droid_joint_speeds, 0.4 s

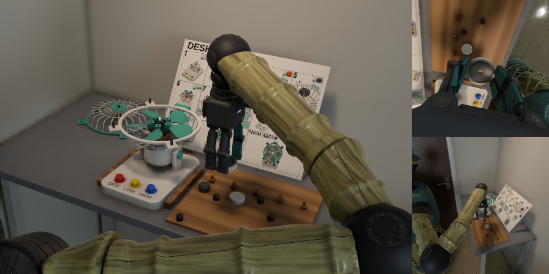R joints 150 76 53 123 -68 -102 -33, 522 -417 972, 0 -1 -100, -98 21 0, 56. Torso joints 429. Camera -397 -620 1543, 84 23 -49, 28 -96 4

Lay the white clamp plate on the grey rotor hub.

[-0.09, -0.50, 0.10, -0.22, 0.27, 0.20, 0.13, 0.60, 0.002]
